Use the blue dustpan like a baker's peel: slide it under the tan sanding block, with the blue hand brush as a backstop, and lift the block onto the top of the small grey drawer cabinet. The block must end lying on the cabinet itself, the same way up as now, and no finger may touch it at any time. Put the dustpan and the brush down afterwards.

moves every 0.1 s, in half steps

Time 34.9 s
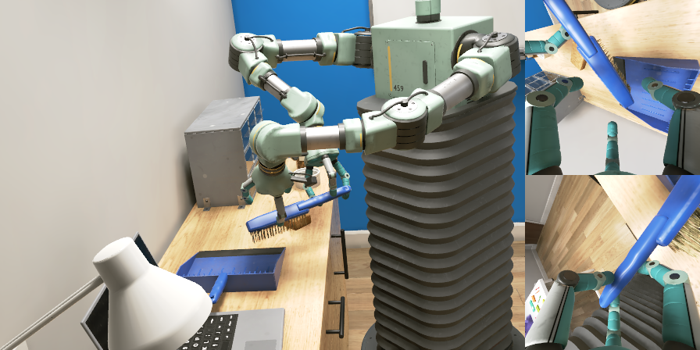C520 R527643596517582445486558581044t500494637i532528647m466524647e483559678 L489638581491582556525556421095t500555647i548473647m452472647e566588554

L501546538509498493500
L505544538506498494500
L515538541
L523530538
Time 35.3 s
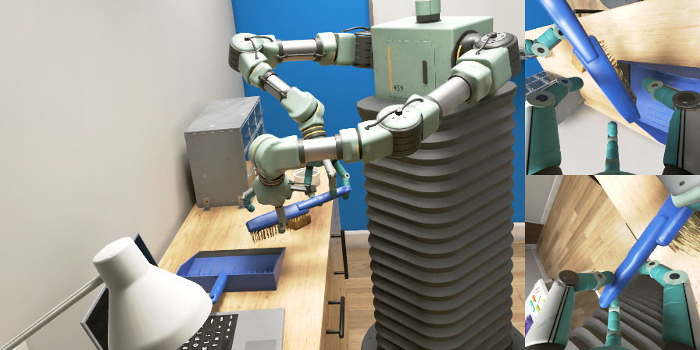C520 R527643596517581444486558581044t500494637i532528647m466524647e483559678 L490645588494581559528558423095t500555647i548473647m452472647e564593557

L532520532
L536510523
L537504515
L533498510
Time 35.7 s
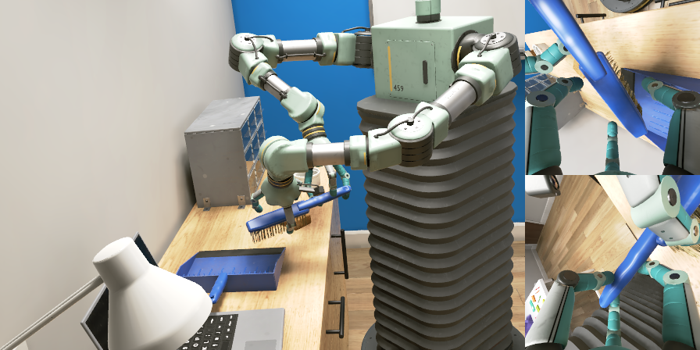C520 R528643596517581444486558581044t500494637i532528647m466524647e483559678 L495647591493581559528558423095t500555647i548473647m452472647e569597553

L524498506
hold
hold
hold
hold
